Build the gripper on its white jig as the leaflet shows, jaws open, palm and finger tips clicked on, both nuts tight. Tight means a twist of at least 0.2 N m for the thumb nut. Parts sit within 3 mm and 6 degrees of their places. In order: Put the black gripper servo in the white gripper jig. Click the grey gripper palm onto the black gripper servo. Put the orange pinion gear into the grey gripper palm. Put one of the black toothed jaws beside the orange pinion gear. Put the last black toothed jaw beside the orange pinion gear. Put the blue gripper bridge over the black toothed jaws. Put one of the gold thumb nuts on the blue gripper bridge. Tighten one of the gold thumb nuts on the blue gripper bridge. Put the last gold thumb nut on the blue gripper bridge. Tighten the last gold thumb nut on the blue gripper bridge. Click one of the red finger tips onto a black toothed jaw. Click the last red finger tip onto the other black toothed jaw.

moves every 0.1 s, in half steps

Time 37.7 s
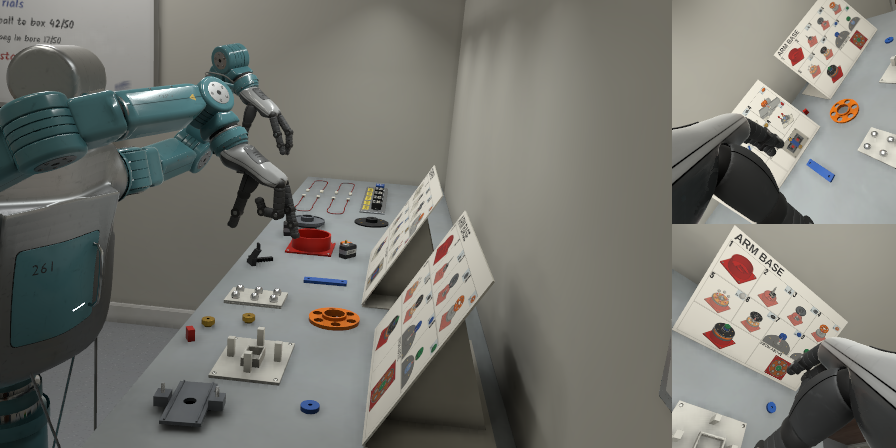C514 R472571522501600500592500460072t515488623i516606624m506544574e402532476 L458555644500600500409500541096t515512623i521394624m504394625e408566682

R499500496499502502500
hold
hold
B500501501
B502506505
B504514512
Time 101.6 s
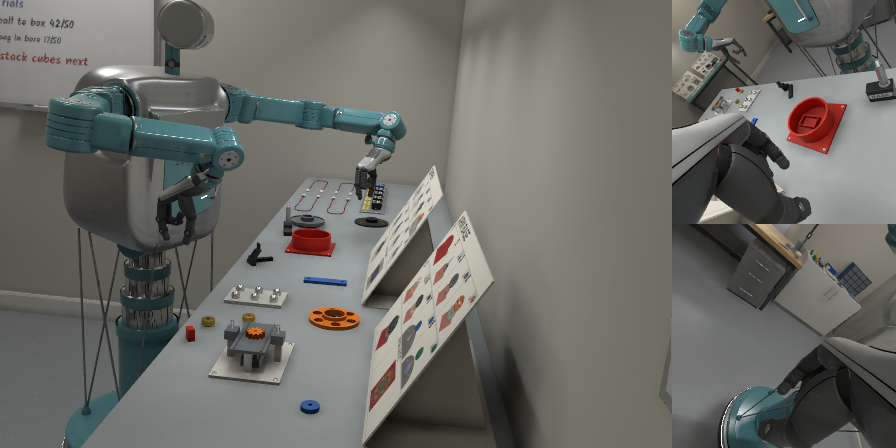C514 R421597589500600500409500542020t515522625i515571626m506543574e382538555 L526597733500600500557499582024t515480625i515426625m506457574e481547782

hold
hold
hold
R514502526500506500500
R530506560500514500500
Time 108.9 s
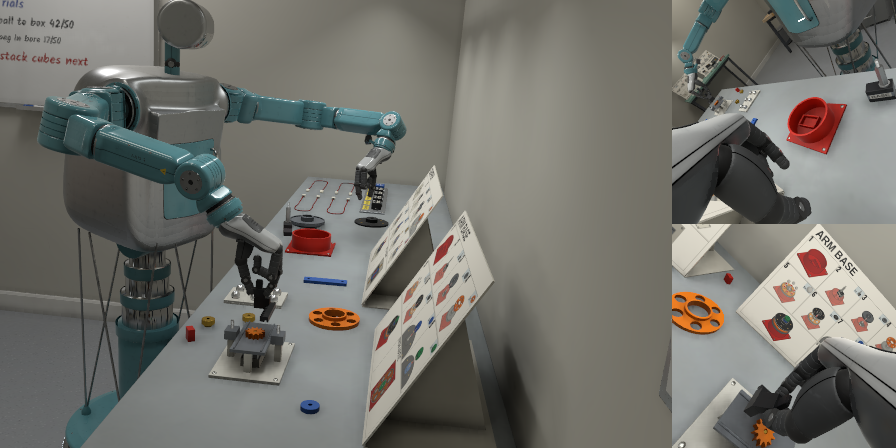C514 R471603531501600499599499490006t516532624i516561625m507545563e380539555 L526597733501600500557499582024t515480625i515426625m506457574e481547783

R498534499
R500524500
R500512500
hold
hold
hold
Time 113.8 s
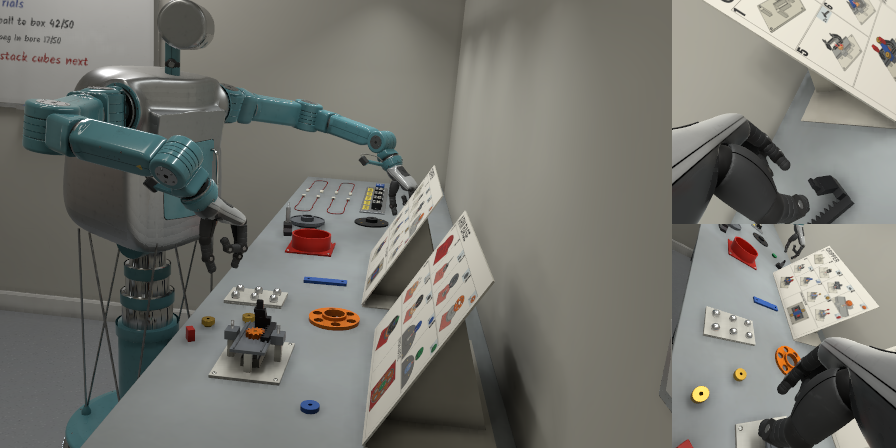C514 R451595545502600499567499574020t515522624i516572626m507543574e373540554 L554609732500600500422500563020t515478624i515429625m506456574e477548787

R452506534501428503500
R462510529501442504500
R474512520501456504500
R485508512501474503500
hold
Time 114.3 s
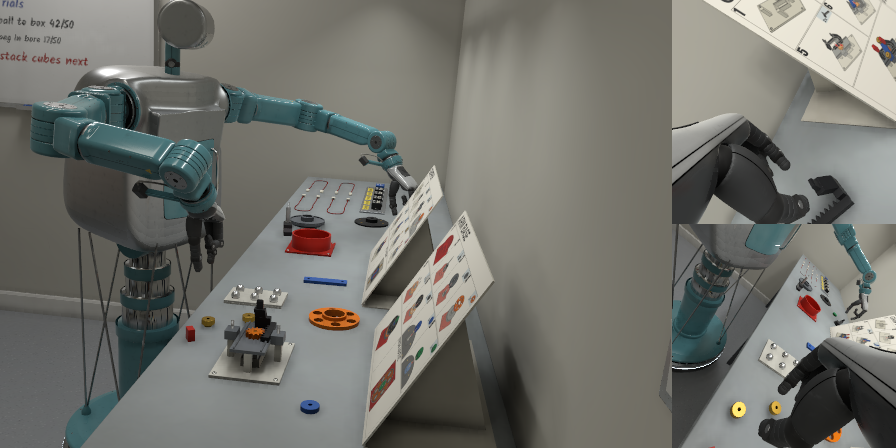C514 R442597552501600500527500596020t515522624i515572626m507543574e375541554 L554609732500600500422500563020t515478624i515429625m506456574e477548787

hold
hold
L497522490501498498500
L496542482501496498500
L495552483
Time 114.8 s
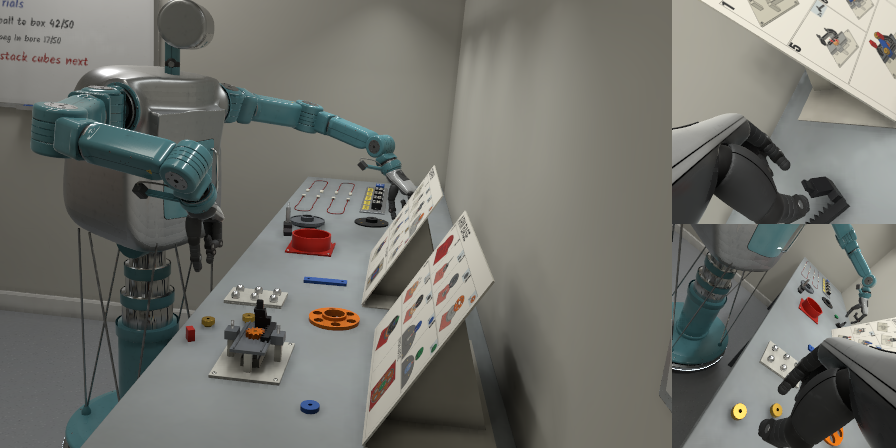C514 R442597552500600500526500597020t515522624i515572626m507543574e376541554 L554613730501600500421500562020t515478624i515429625m506456574e478549786

L499550496
L500542500
L500530500
L500516500
hold
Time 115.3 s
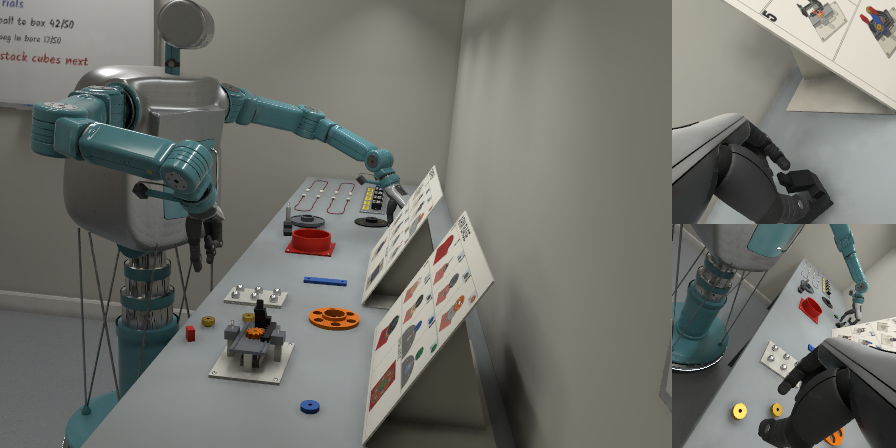C514 R442597552500600500526500597020t515522624i515572626m507543574e376541554 L554622729500600500421500561020t515478624i515429625m506456574e479553784

hold
Lt500497500i499501500
Lt500491500i499507500
Lt500488500i500510500
Lt500489500i501511500
Lt500499500i500501500
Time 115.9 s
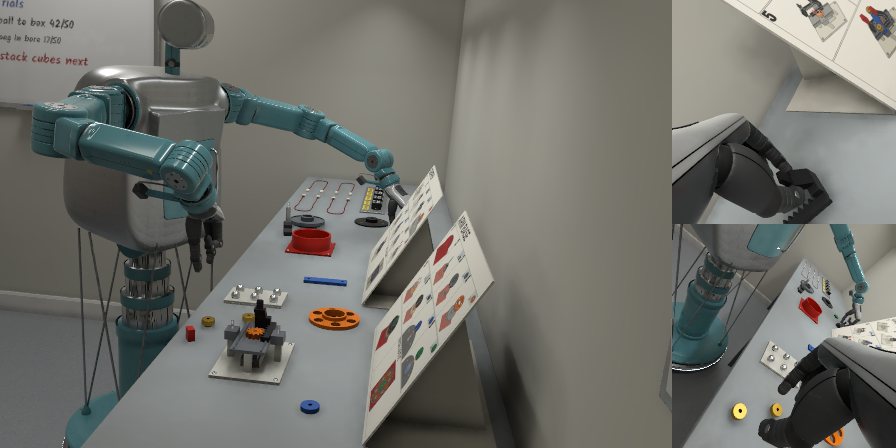C514 R442597552500600500526500597020t515522624i515572626m507543574e376541554 L554622729501600500421500562007t515468625i515436626m506456574e479553784

Lt501495498i501506498m500500498
Lt501488496i502512496m500500497
Lt502484494i503515495
L500496500m500500497
L498472499t501484495i502515495m500500497
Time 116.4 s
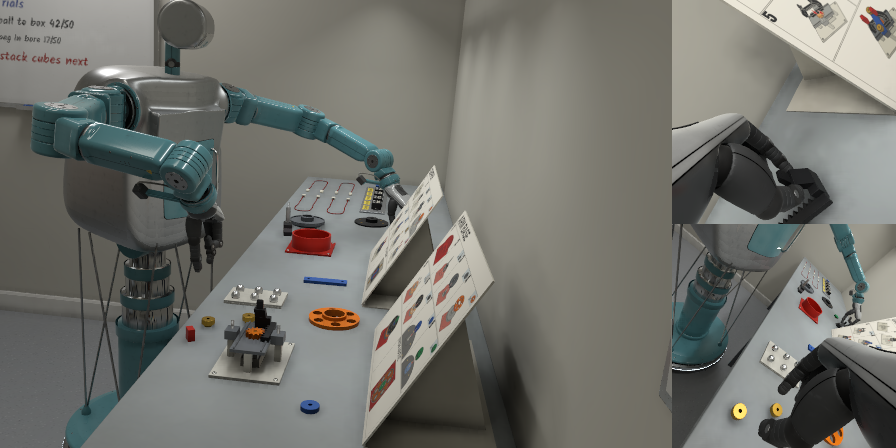C514 R442597552500600500526500597020t515522624i515572626m507543574e376541554 L553622729500600500421500562005t515467624i516437625m506456571e479552784

L497442497m500500497
L491412484m500500497
L479398465501498503500t502485495m500500497
L462410435501496503500e504470499
L447438411500494500500m500500497e513478488
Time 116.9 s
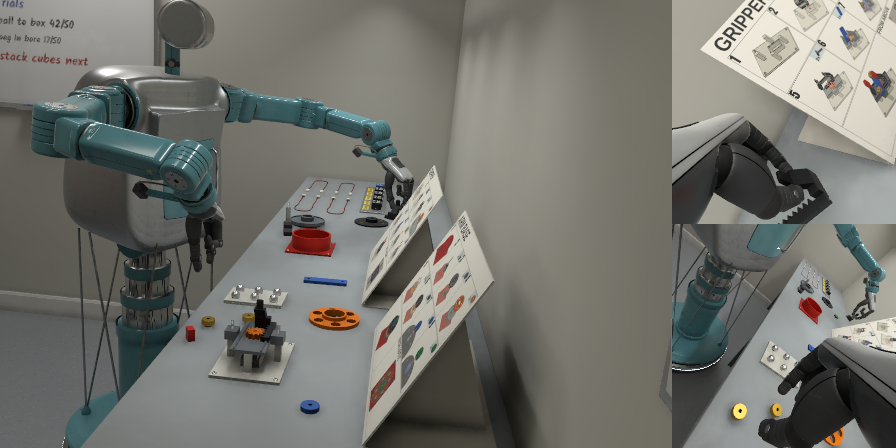C514 R442597552500600500526500597020t515522624i515572626m507543574e376541554 L547600719500600500420500560005t515467624i515437625m507456567e478546786

L436466394500494500500
L433484386500494500500m500500497
L431494384500494500500
L431496386499494502500
L433496386499494502500e540506425
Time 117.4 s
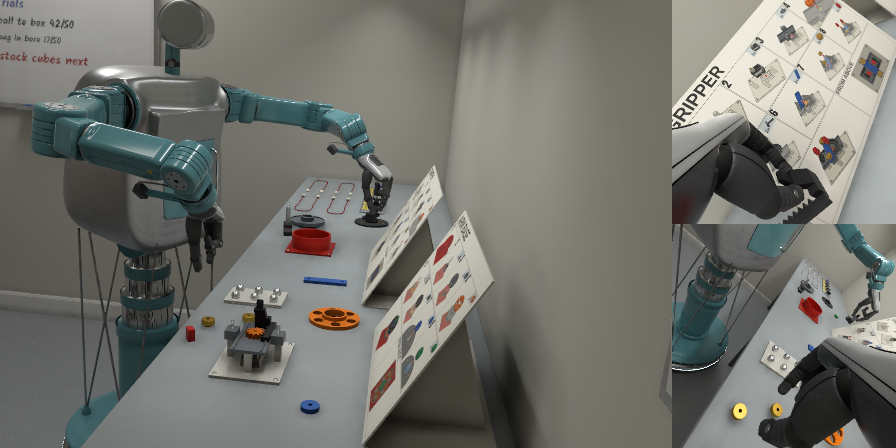C514 R442597552500600500526500597020t515522624i515572626m507543574e376541554 L529596689500600500417500555005t515467624i515437625m507456563e486547775

L433496386499494502500e540504412
L431494384500494500500e537506403
L431494386500494500500e530508392
L431494386500494500500e522506385
L433496386500494500500e514504380
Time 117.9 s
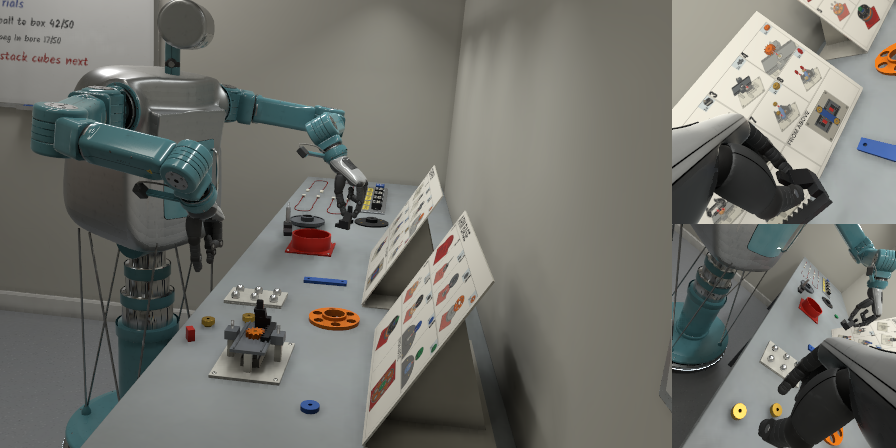C514 R442597552500600500526500597020t515522624i515572626m507543574e376541554 L511594659500600500414500550005t515467624i515437625m507456563e495548748

L433496386500494500500e503502374
L431496386498494499500e491502371
L431496386498494499500e480500372
L433496386500494500500
L436494390500494500500
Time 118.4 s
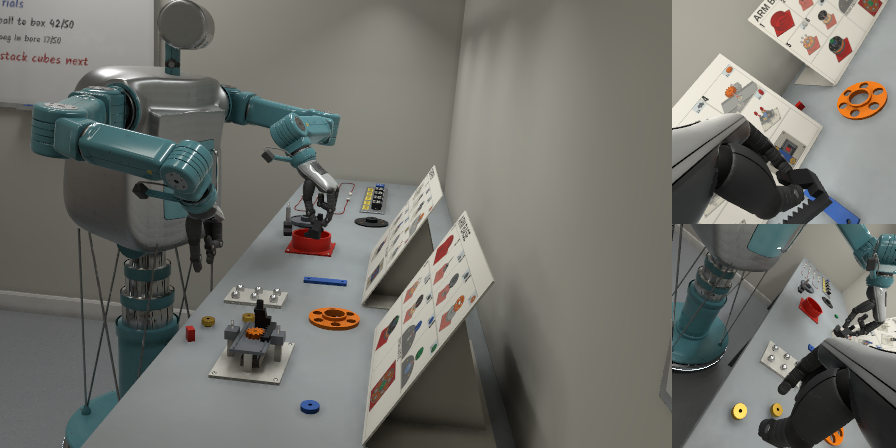C514 R442597552500600500526500597020t515522624i515572626m507543574e376541554 L493594628500600501411499545005t515467624i515437625m507456563e491548714

L437494397
L446496413498496499500
L458498434e457490431
L478498462
L492498487
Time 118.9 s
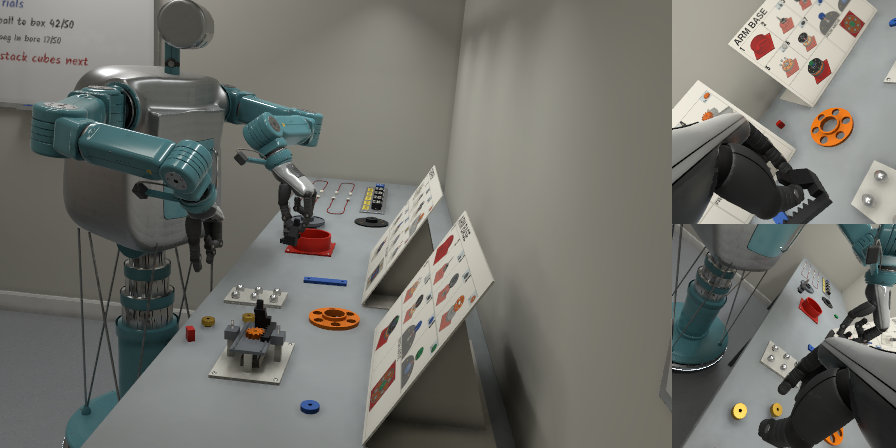C514 R442597552500600500526500597020t515522624i515572626m507543574e376541554 L482593611500600500410500543005t515467624i515437625m507456563e480547692

hold
hold
hold
B500496501
B500489504
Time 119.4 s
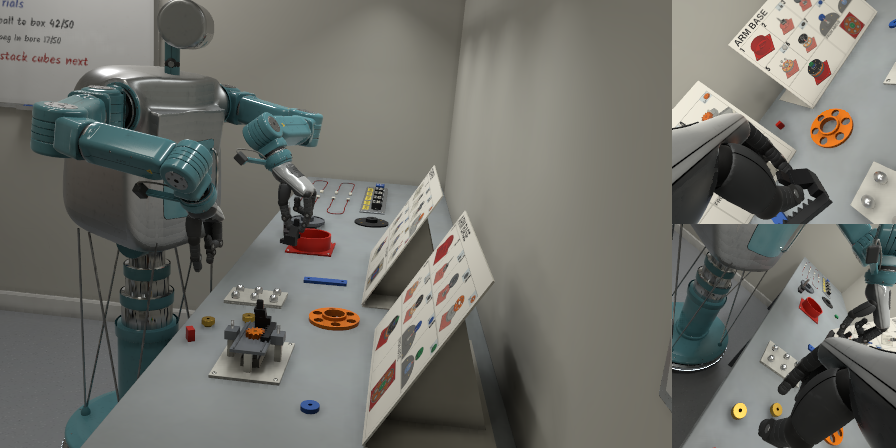C514 R442597551500600500526500597020t515522624i515572626m507543574e376541554 L482593610500600500409500543005t515467624i515437625m507456563e479547692

B501481507
B501473509
B501466511
B502460514
L500500500501498498500 B503454516
